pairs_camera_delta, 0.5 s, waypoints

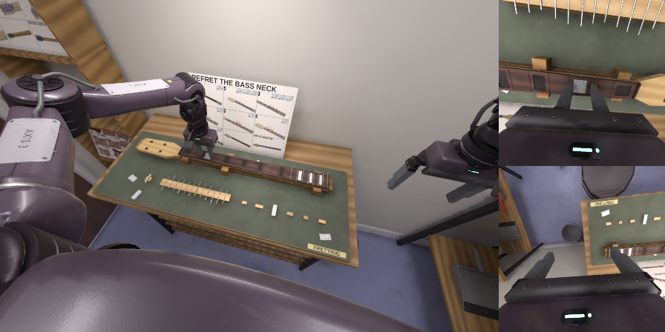R 379 52 417, 0 58 81, -96 -22 16, 110. L -174 -52 764, 0 58 82, -97 -19 14, 33. Base. Head 16 54. Camera 675, 0 -58 -82

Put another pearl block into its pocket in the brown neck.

R: position x=-1 y=+0 z=-1 rotation rx=+0.1 ry=+0.0 rz=+0.0 | L: position x=-76 y=+14 z=-14 rotation rx=+0.0 ry=-9.7 rz=-13.6 grip=+5 | base forward=+0 left=+0 turn_left=+0.0
